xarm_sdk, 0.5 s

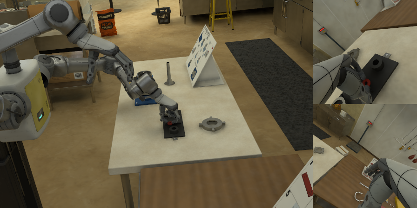R 523 -427 1389, 0 0 -100, 100 0 0, 104, tips 9 -10 133, 25 112 135, 7 113 135, -11 113 131. L 692 112 903, -1 0 -100, -94 33 0, 8, tips 17 -33 122, 18 -68 123, 7 -47 74, -11 -45 65. Base. Camera 694 -1438 1794, -3 89 -45, 100 -1 -10
right.set_servo_cartesian([523.3, -427.0, 1389.4, -179.9, -0.1, 90.0])
right.set_gripper_position(850)
right.move_thumb(8.8, -9.9, 133.1)
right.move_index(24.9, 112.2, 134.9)
right.move_middle(6.5, 112.7, 135.3)
right.move_ring(-11.4, 113.1, 131.3)
left.set_servo_cartesian([691.5, 112.4, 903.2, 179.7, -0.3, -109.4])
left.set_gripper_position(63)
left.move_thumb(16.8, -33.3, 122.4)
left.move_index(18.2, -67.6, 123.3)
left.move_middle(6.6, -46.8, 73.8)
left.move_ring(-11.0, -44.8, 65.3)
base.move(0.0, 0.0, 0.0)

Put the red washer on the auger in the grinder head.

right.set_servo_cartesian([523.2, -427.2, 1389.3, -179.9, -0.1, 90.0])
left.set_servo_cartesian([691.2, 111.8, 903.2, 179.7, -0.3, -109.4])
left.set_gripper_position(75)
left.move_thumb(16.8, -32.3, 122.4)
left.move_index(18.2, -68.6, 123.3)
left.move_middle(6.6, -46.8, 73.7)
left.move_ring(-10.9, -44.8, 65.2)
base.move(0.0, -0.1, 0.0)
